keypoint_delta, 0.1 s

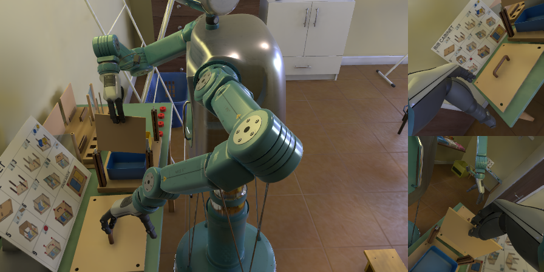R -261 563 909, 7 100 -4, 8 -5 -100, 0, tips 14 40 125, 23 54 125, 5 53 125. L -190 703 589, 0 100 -1, 97 0 -22, 96, tips 15 12 123, 21 -106 124, 4 -106 125. Base. Camera 1597, 0 57 82, 100 1 0

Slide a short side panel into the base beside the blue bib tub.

R502501501502500505502500496t503522492i498490495m501490494 L500500500 B500500500
